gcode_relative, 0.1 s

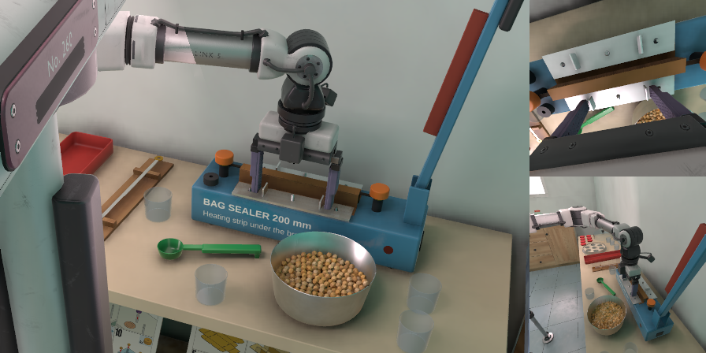R 672 -353 92, 0 0 -100, -26 -97 0, 107. Base. Camera -300 -310 710, 85 0 -52, 4 -100 7

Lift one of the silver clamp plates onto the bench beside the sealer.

G91 G1 X0.1 Y0.1 Z-0.4 A0.0 B0.0 C0.0 S66.8
